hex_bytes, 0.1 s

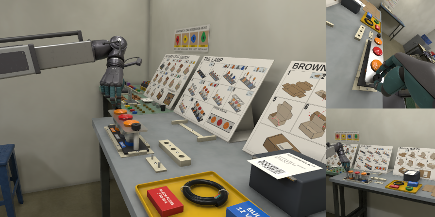R -159 193 864, 1 100 1, 1 1 -100, 17, tips 15 31 122, 24 63 123, 6 63 122, -8 28 65, -17 31 57. Base. Camera 282, 1 23 97, 100 -3 0

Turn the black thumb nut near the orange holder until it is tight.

800800800800800800F967F37E680D80581580880080D80D800800800800800800800800800
